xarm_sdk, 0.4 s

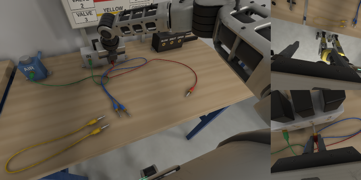R 600 -84 58, 37 0 -93, 0 -100 0, 14. L 199 277 351, 0 0 -100, 0 -100 0, 110. Base. Head -20 52. Camera 111 -26 433, 58 -21 -78, -34 -94 0
right.set_servo_cartesian([599.7, -84.1, 57.8, -179.9, -21.9, 0.0])
right.set_gripper_position(108)
left.set_servo_cartesian([199.0, 277.3, 351.1, -180.0, 0.0, 0.0])
left.set_gripper_position(850)
base.move(0.0, 0.0, 0.0)
head.move(-20.1, 51.5)

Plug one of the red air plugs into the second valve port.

right.set_servo_cartesian([609.7, -83.9, 57.7, -179.9, -22.0, -0.1])
right.set_gripper_position(1)
left.set_servo_cartesian([199.0, 277.4, 351.1, -180.0, 0.0, 0.0])
